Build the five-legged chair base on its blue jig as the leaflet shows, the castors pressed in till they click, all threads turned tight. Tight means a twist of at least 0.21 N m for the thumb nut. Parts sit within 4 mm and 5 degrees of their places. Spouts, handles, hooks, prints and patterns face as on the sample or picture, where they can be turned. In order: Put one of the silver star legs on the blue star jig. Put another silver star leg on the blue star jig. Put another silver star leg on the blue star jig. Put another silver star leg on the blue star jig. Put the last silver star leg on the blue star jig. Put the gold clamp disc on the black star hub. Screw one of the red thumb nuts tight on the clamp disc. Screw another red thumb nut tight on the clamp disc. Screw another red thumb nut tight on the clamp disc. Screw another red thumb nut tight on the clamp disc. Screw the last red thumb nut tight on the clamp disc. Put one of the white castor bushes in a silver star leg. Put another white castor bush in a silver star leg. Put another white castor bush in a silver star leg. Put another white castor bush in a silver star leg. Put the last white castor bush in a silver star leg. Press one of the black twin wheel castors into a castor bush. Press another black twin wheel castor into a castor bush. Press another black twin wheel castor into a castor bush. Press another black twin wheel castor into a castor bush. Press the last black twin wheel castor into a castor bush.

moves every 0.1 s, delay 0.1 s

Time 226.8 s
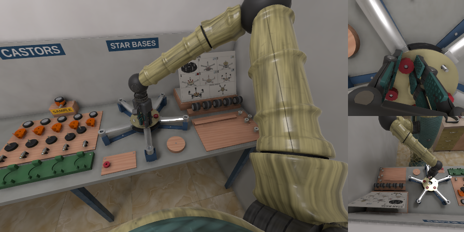C541 R464629388500600500427500568026e560504366 E476542

R499500499500552500500e480478486
R499500499500544500500e482481487
R499500499501523500500
hold
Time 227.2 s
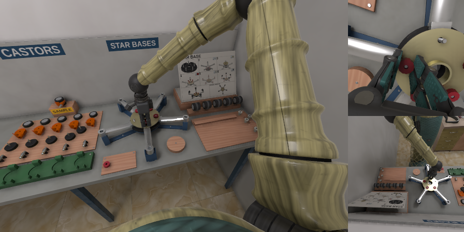C541 R464629388500600500477500597026e554497361 E476542

hold
R499500499500499500514
hold
hold
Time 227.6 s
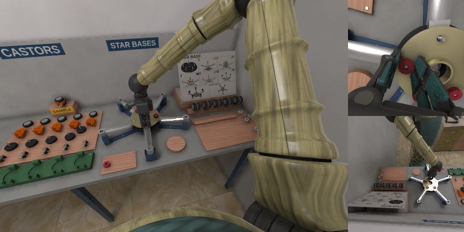C541 R464629388500600500479500598040e553496361 E476542

hold
R500499500
R500496500500494500500
R500492500500485499500e510504504
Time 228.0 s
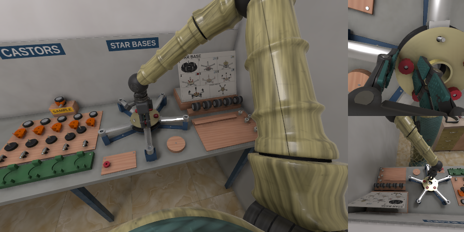C541 R464629388500600500475500597040e554496361 E476542

R500493499500470499500e516512509
R500498500500456500500e520519512
R500501500500449500500
R500500500499447500500e518523513
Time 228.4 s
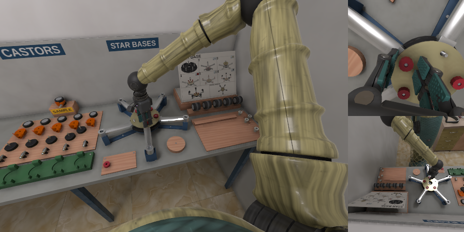C541 R464627388501600500424500565040e561503365 E476542

R499499499499446500500e518524513
R500501500500447500500e515522511
R500501500500447500500
R499500499500446500500e512519509
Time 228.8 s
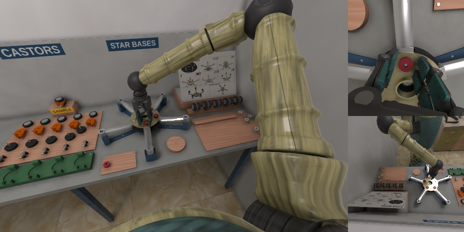C541 R464627388500600500400500499040e566510369 E476542

R499500499500448500500
R500500500500449500500e510518507
R500500500500449500500
R500500500500449500500e508516506
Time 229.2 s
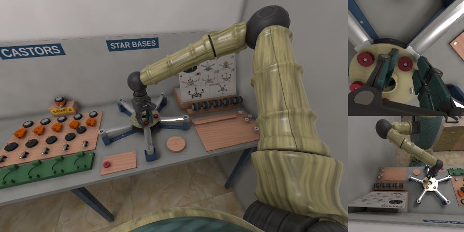C541 R464627388500600500431500427040e571518372 E476542

R499499499499450500500
R500500500499450500500e506515505
R500500500500449500500e507516505
R500500499500449500500
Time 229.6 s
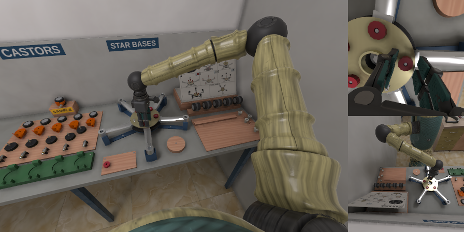C541 R464627388500600500502500400040e575525375 E476542

R500500499500449500500e504513504
R499500500500449500500
R500501500500449500500e504512503
R500499500500450500500
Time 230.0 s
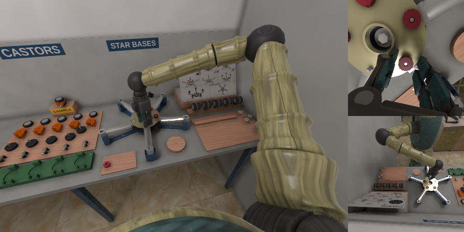C541 R464627388500600500578500438040e577531377 E476542

R500500499500449500500e504512503
R499500499499449500500
R500501500499449500500e503511503
R499499500500450501500
